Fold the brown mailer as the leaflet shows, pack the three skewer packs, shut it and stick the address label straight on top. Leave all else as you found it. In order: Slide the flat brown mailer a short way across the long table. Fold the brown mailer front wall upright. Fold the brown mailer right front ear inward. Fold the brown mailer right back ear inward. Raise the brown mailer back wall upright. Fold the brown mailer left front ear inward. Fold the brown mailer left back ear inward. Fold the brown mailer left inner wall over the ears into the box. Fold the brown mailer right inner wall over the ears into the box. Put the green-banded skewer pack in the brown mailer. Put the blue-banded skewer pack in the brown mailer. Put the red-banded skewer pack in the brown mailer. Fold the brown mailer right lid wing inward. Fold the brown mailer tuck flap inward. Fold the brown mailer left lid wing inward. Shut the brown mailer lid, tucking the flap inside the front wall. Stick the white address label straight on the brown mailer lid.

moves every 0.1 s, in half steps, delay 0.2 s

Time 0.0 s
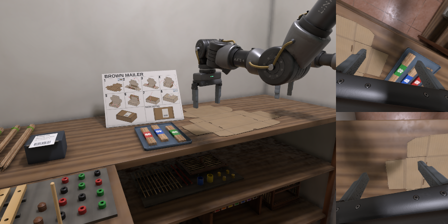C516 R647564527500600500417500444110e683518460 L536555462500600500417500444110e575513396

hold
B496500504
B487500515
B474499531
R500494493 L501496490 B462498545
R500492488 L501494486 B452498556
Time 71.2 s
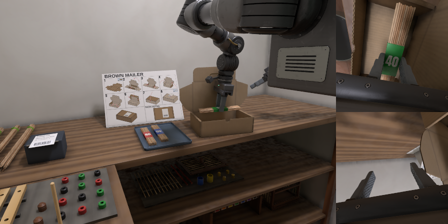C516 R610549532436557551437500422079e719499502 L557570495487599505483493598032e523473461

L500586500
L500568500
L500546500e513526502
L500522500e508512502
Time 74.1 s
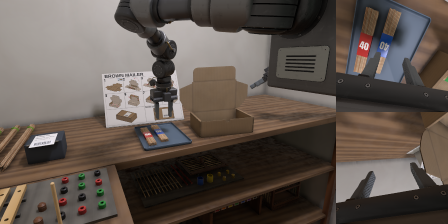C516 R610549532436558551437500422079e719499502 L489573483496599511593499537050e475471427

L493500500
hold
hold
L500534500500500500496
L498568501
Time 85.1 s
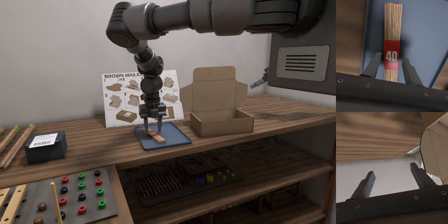C516 R610549532436557551437500422079e719499502 L479589476496599511595500530047e469484419

L501512497
hold
L500502500
hold
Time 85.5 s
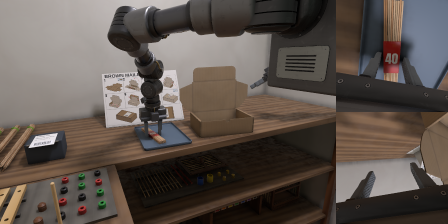C516 R610549532436557551437500422079e719499502 L479592476496599511595500530047e469485420

L500500500500500500479
hold
hold
hold
hold
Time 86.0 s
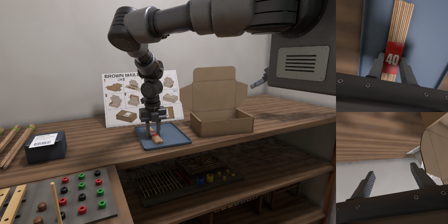C516 R610549532436557551437500422079e719499502 L479592476496599511595500530033e469485420

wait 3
L500456500
L503414501500498500500
L516398504500488500500
L535414505500474500500
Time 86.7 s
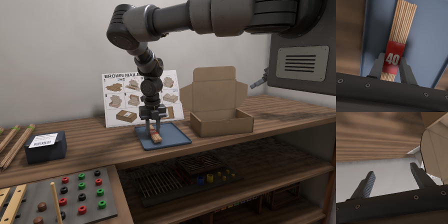C516 R610549532436558551437500422079e719499502 L479584476496599512595500531032e468480418

L549442509502452499500
L558466513503434498500e519484528
L566484515502424496500e526496541
L574488515502420496500e532498548
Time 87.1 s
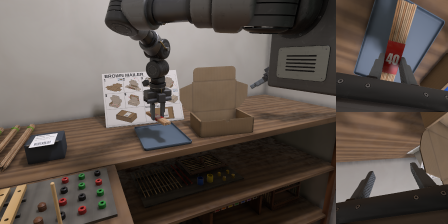C516 R610549532436557551437500422079e719499502 L487571478493599512582499557032e470474420

L575492514503418498500
L576492516503422498500
L583494516502432499500
L590496520502442499500e565488569
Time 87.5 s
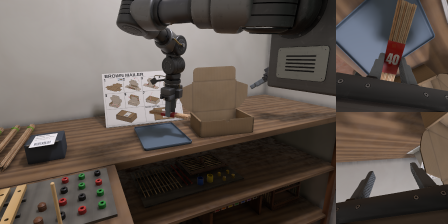C516 R610549532436557551437500422079e719499502 L502569481489599509540496592032e477475430

L597500525502456499500e572484569
L607498529502468499500e578488568
L609500529502476499500e584488565
L609500529502478499500e592490563
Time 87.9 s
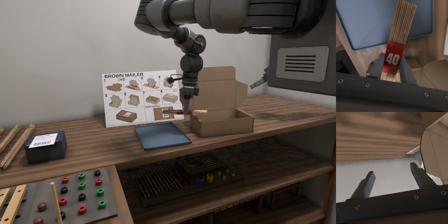C516 R610549532436558551437500422079e719499502 L521569485487599507509494599032e491473444

L608502528501478497500e589500555
L608504528501478497500e594502550
L598502526502478499500e594490543
L583500524500482500500
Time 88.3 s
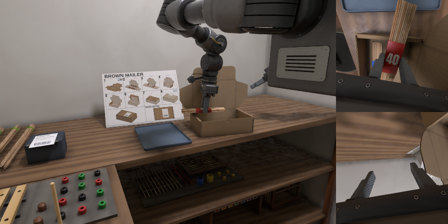C516 R610549532436558551437500422079e719499502 L543569491487599505493494600032e509472456

L562500515500488500500
L540500509502492499500
L516502504
hold
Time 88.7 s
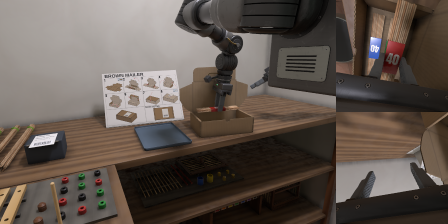C516 R610549532436557551437500422079e719499502 L557569495487599505483493598032e522472461

hold
hold
hold
L500530500
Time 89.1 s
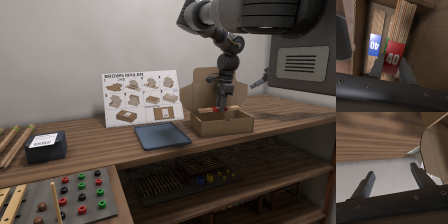C516 R610549532436557551437500422079e719499502 L557570495487599505483493598032e522472461

L500560500
L501578497
L500574500500500500500
L500558500
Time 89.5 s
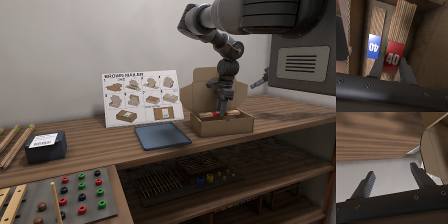C516 R610549532436557551437500422079e719499502 L557579495487599505483493598032e524480462

L502536499
L499518498
L500508500500500500511
hold
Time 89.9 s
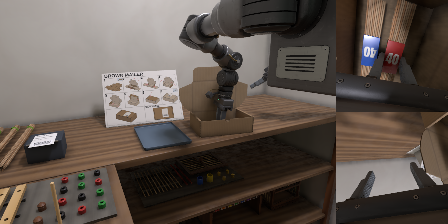C516 R610549532436557551437500422079e719499502 L557588495487599504483493598032e525486462

hold
hold
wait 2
Re500500500 L499454498e496460500
L497410499e489426497
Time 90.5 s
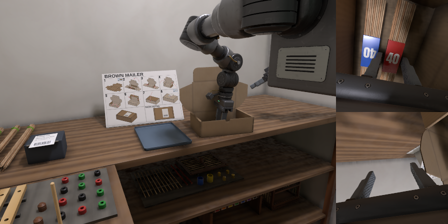C516 R610549532436557551437500422079e719499502 L557588495487599504483493598043e525487462

L486386496
L471398489501500497500
L439428482501500490500
L410462476500500484500
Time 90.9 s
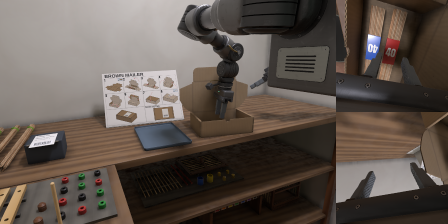C516 R610549532436557551437500422079e719499502 L556572495487599505483493598043e520472460

L393488471501500481500
L390498469501500481507
L391500468502502483500e389500421
L394498469503500482500e397502414
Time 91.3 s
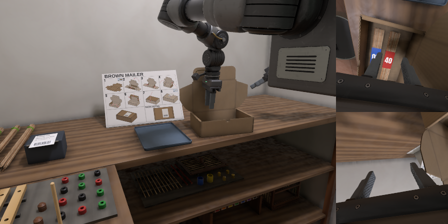C516 R610549532436557551437500422079e719499502 L541564491496600506482494598043e502469452

L396488477504500479500e406498409
L403478489503500473500
L433452516504502454500
L467424542506502434500
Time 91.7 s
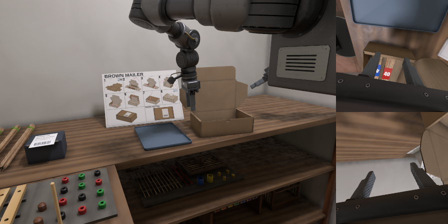C516 R610549532436557551437500422079e719499502 L517563485511599508482494598050e477469430

L489404562508502426500
L497398566510502425500
L501404562509502432500
L501416555507502440500
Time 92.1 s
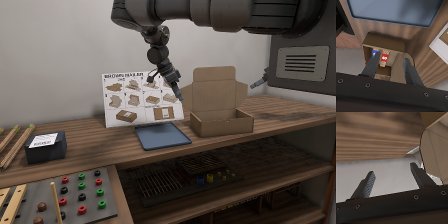C516 R610549532436557551437500422079e719499502 L510548493552585511482498598050e472471423

L502438540506502458500
L502462524503502473500
L504480511
L504492502500500496500
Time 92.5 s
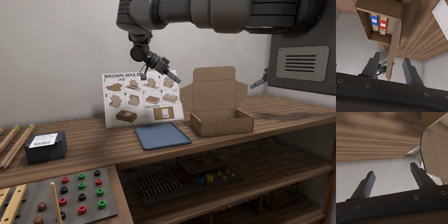C516 R610549532436558551437500422079e719499502 L510533503578560514482499598050e476474429

hold
hold
L500502500
L519514505
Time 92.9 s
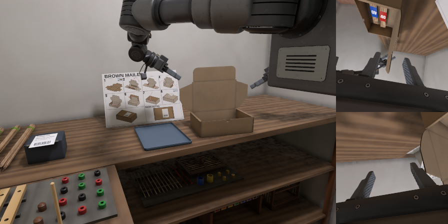C516 R610549532436557551437500422079e719499502 L510531503581557514483500598050e476474429

L554538510
L580554511
L586560513
R493504504 L582558515
